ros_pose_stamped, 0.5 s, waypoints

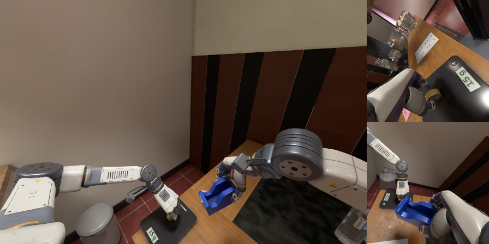R 444 88 340, -11 10 -99, 65 76 0, 46, tips 15 17 124, 21 78 125, 4 78 125, -12 78 122, -28 74 109. L 440 302 61, 25 -5 -97, 20 98 0, 19, tips 16 -23 125, 16 -70 126, 7 -44 70, -10 -41 62, -21 -39 57. Base. Camera 129 48 679, 79 48 -39, 52 -85 0
right_pose: {position: {x: 0.4443, y: 0.0876, z: 0.3402}, orientation: {x: -0.346, y: -0.935, z: -0.029, w: 0.072}}
right_gripper: {position: 0.0461}
right_thumb: {thumb_x: 0.0149, thumb_y: 0.0167, thumb_z: 0.1243}
right_index: {index_x: 0.0205, index_y: 0.0777, index_z: 0.1255}
right_middle: {middle_x: 0.0037, middle_y: 0.0780, middle_z: 0.1252}
right_ring: {ring_x: -0.0124, ring_y: 0.0778, ring_z: 0.1215}
right_little: {little_x: -0.0278, little_y: 0.0743, little_z: 0.1094}
left_pose: {position: {x: 0.4398, y: 0.3024, z: 0.0607}, orientation: {x: 0.098, y: 0.987, z: -0.013, w: 0.128}}
left_gripper: {position: 0.0193}
left_thumb: {thumb_x: 0.0160, thumb_y: -0.0229, thumb_z: 0.1247}
left_index: {index_x: 0.0156, index_y: -0.0704, index_z: 0.1259}
left_middle: {middle_x: 0.0065, middle_y: -0.0441, middle_z: 0.0696}
left_ring: {ring_x: -0.0100, ring_y: -0.0405, ring_z: 0.0623}
left_little: {little_x: -0.0215, little_y: -0.0394, little_z: 0.0566}
base: {forward: 0.0000, left: 0.0000, turn_left: 0.000}

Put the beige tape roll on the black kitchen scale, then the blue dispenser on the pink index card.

right_pose: {position: {x: 0.4936, y: 0.0995, z: 0.3038}, orientation: {x: -0.379, y: -0.920, z: -0.045, w: 0.094}}
right_gripper: {position: 0.0317}
right_thumb: {thumb_x: 0.0161, thumb_y: 0.0484, thumb_z: 0.1154}
right_index: {index_x: 0.0202, index_y: 0.0605, index_z: 0.1222}
right_middle: {middle_x: 0.0041, middle_y: 0.0686, middle_z: 0.1231}
right_ring: {ring_x: -0.0125, ring_y: 0.0725, ring_z: 0.1210}
right_little: {little_x: -0.0278, little_y: 0.0742, little_z: 0.1094}
left_pose: {position: {x: 0.4335, y: 0.3040, z: 0.1424}, orientation: {x: 0.098, y: 0.986, z: -0.012, w: 0.131}}
left_gripper: {position: 0.0294}
left_thumb: {thumb_x: 0.0155, thumb_y: -0.0161, thumb_z: 0.1246}
left_index: {index_x: 0.0153, index_y: -0.0777, index_z: 0.1256}
left_middle: {middle_x: 0.0065, middle_y: -0.0438, middle_z: 0.0745}
left_ring: {ring_x: -0.0100, ring_y: -0.0405, ring_z: 0.0659}
left_little: {little_x: -0.0215, little_y: -0.0394, little_z: 0.0586}
base: {forward: 0.0000, left: -0.0001, turn_left: 0.000}
